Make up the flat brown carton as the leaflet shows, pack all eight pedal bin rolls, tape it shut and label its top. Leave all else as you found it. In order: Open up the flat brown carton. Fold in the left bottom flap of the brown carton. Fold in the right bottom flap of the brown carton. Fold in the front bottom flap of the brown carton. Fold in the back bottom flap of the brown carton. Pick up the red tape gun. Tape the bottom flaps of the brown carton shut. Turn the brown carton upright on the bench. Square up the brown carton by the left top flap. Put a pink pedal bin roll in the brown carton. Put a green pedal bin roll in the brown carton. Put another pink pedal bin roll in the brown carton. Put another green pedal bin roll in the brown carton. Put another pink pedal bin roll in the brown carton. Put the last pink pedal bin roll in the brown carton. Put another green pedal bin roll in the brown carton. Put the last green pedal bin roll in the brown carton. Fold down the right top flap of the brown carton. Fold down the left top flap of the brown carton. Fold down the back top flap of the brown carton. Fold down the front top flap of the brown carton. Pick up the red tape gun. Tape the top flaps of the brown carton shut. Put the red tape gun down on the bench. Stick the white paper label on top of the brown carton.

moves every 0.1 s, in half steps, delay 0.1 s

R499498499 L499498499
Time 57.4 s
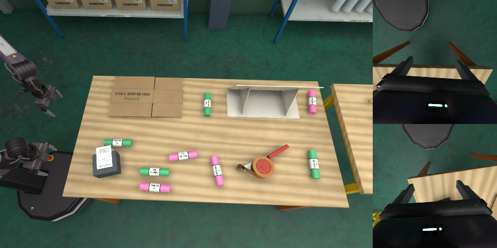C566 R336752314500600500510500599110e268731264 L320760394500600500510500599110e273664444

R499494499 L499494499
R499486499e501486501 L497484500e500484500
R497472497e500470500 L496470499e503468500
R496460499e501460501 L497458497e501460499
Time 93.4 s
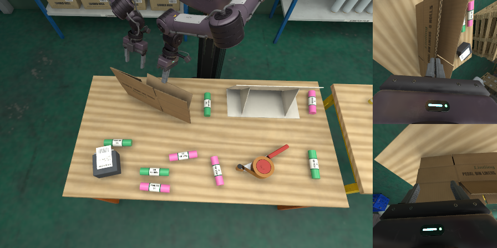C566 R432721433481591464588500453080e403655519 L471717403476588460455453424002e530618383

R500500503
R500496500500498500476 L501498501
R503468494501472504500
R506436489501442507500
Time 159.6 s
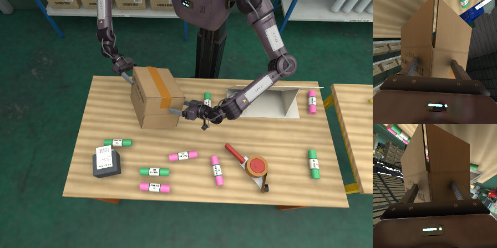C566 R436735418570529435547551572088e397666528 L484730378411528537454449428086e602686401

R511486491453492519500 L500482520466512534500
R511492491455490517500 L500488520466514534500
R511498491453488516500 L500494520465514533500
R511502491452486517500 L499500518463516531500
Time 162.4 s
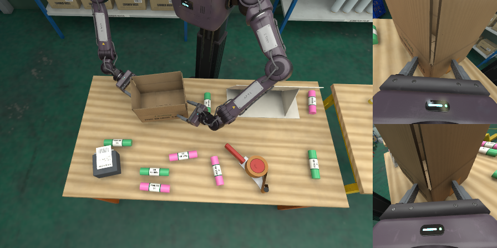C566 R435759414579537451445509417086e396667496 L493758388424537554555491583085e590672387

R514536500 L492538506
R513530499 L490528504499500501500
R513522499 L490520504
R514512500 L492512506
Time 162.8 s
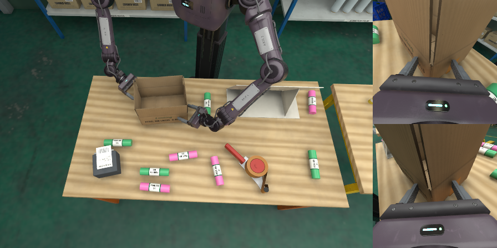C566 R435767414577538449444500417086e399673495 L493767388423538551555499583085e586677388

R514506500499498499524 L493506507499498501525
hold
hold
hold
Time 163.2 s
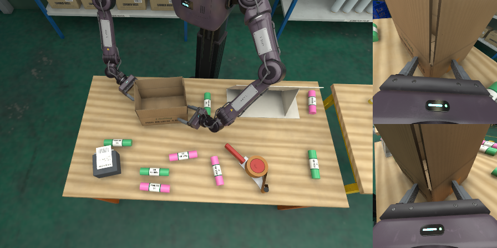C566 R435769414577538449444500417086e400675495 L493769388423538551555500584085e586678388

hold
hold
hold
hold
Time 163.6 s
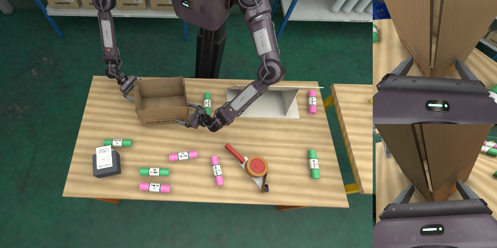C566 R437769414578537449445500416110e400676494 L492769389422538551555500584110e585679388

hold
hold
L501498499
hold
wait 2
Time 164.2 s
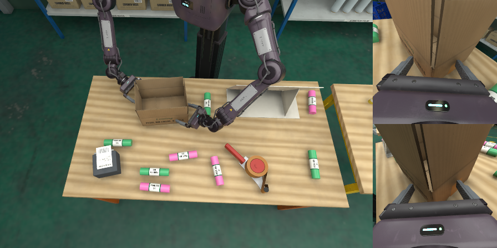C566 R437769414578537449445500416110e400676494 L492769388422538551555500584110e585678388

R483482514 L520482489
R463464526503500503500 L537464477499500499500
R468448521510500516500e470426524 L534448480490500484500
R480434514518500530500e468400530 L523436489482500470500
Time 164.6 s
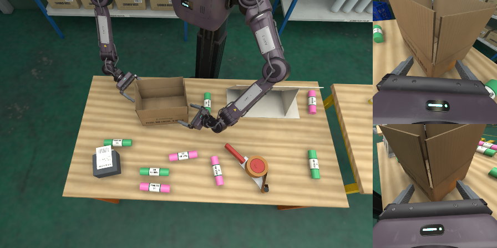C566 R431765417576540450445501417110e398671497 L497765385423540550554500584110e589675388

R489422509526500540500e475396537 L514422494474500460500
R497410506533498547500e485412535 L507410501472502452500
R504400504536498552500e494426523 L501400504467502448500
R507398501534498554500e503430489 L496398504466502446500
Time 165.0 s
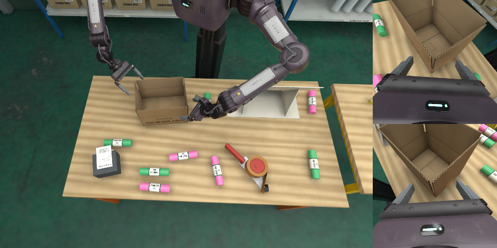C566 R430746418559571461445501417110e392650506 L499746384441571538554500584110e597655386

R504418487540512545460 L506424489469496458460
R501456462548542531460 L524472462476486479500
R505482441548566522460 L542508435480478494500
R511488435544576524460 L559520412479472501500
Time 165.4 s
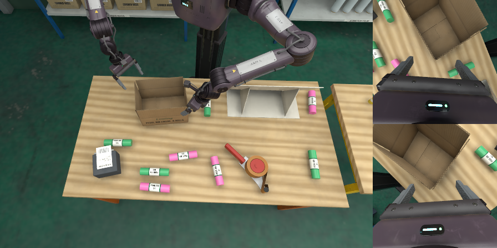C566 R430732413530594481428509432100e394637497 L502734379459590517549505587110e596643385

R510486439537578528460 L568520401473468504500
R508486443531578531471 L569520402472466506500
R506488460521560524500 L566518405473466507500
R501494484509526511500 L565518404473466507500
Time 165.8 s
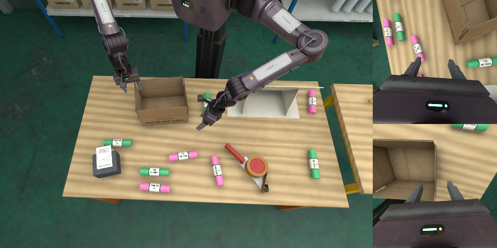C566 R432730399503600498401503485056e405634469 L516739356455589489525524594070e608646392

R497498500 L558514414475470506500
L546510431479476507500e514502511
L530506453486484506500
R500500503500500500500 L514502480493492501500
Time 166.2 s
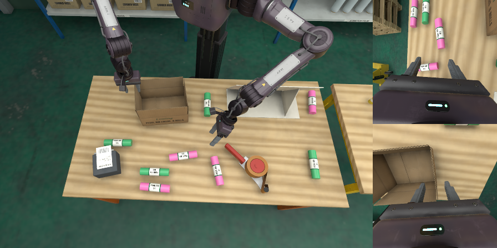C566 R431729398500600500400500491050e409633464 L528743338456583466504540591070e615648397

hold
hold
hold
hold
hold
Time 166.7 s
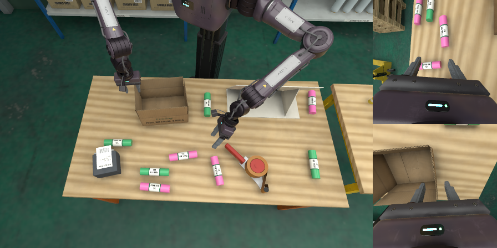C566 R432729398500600501400500491050e409634464 L529743336456582463502542591070e615648398

R497500506 L496496504
R496500504 L494496506
hold
R499498504
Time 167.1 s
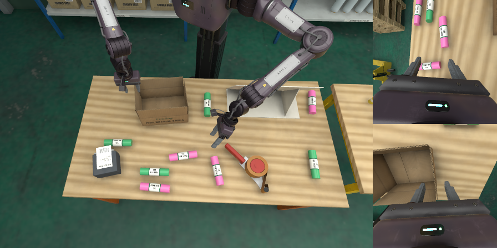C566 R431729398500600500400500491050e409634464 L529743337456582463502542591070e615648398

hold
R500500503
R501522501
R501548501
R501558501
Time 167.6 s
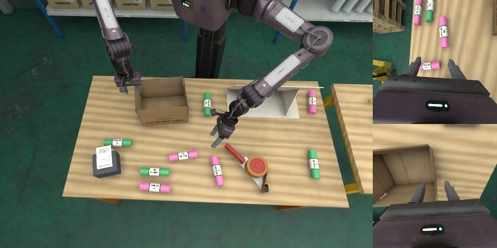C566 R431733398500600501400500491050e409635464 L529743337456582463502542591070e615648398

R501556501
R500552503 L500498503
R500546506500500500460e511524486
R500530506500500500460e508512489
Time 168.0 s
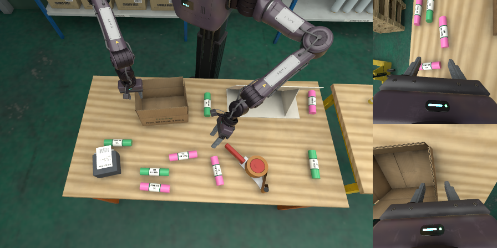C566 R431746398500600501400500491050e410642461 L529743337456582463502542591070e615648398

R501510501497500500460
hold
R499496504500500500460
hold
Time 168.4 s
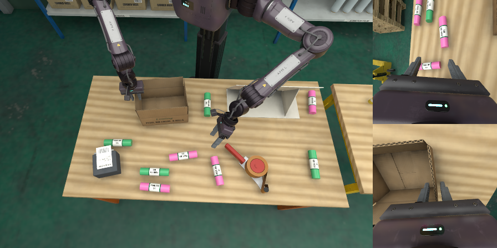C566 R432748398500600500400500491020e411643460 L529743337456582463502542591070e615648398

hold
hold
R500500503500502500500
R499500518500516500500
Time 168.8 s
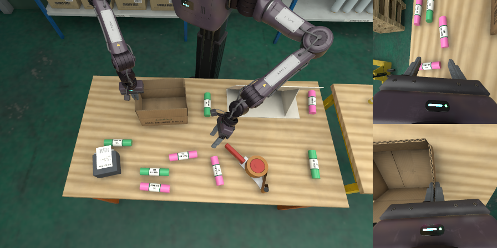C566 R432748398500600501400500491003e411643460 L529743337456582463502542591070e615648398

R497500540500536500500
R500500551500546500500
R504500552500546500500
R509498551500546500500
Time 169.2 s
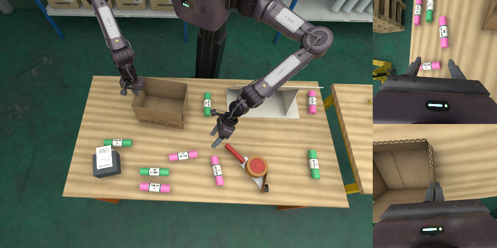C566 R432748406500600500402500519003e407644466 L528743337456582463502542591070e615648398

R511498548500546500500
R517500545500546500500
R523500542500546500500
R527498541500546500500
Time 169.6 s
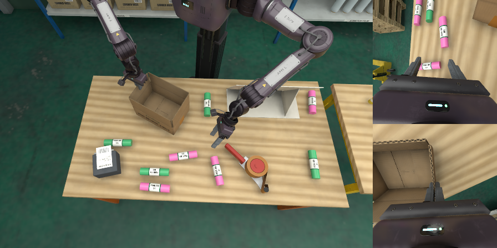C566 R435748416500600501415499552003e402646473 L529743337456582463502542591070e615648398

R530498538499546499500
R533500535500546500500e497508506
R535500532500546500500e500506500
R538500527500546500500
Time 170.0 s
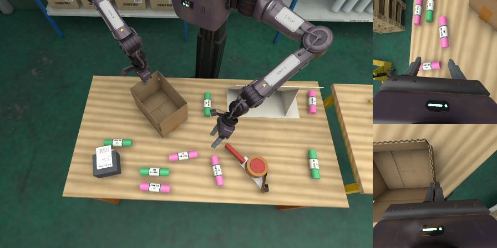C566 R442748424500600500439500579003e400649476 L528743337456582463502542591070e615648398

R541500524500544500500
R527498515500530500500
R509500508
hold
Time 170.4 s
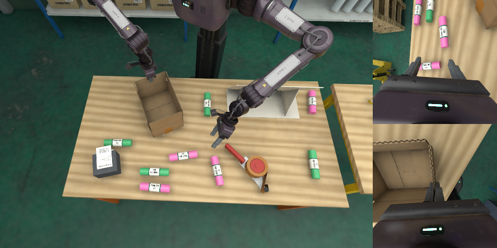C566 R449748428500600500462500592003e401651476 L529743337456582463502542591070e615648397

hold
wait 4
R501500501
hold
hold
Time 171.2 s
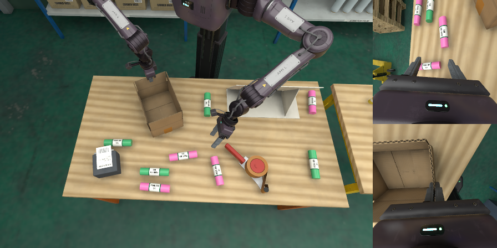C566 R449748428500600501462500592003e401651476 L529743337456582463502542591070e615648397

hold
R500500503500500500540
R500500503500500500540
R500500503500500500540
R499500501500500500540
R499498501499500501531
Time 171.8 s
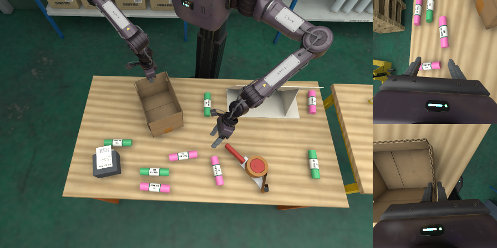C566 R449748428500600501462499592020e401651475 L529743337456582463502542591070e615648397

hold
hold
R499500504
hold
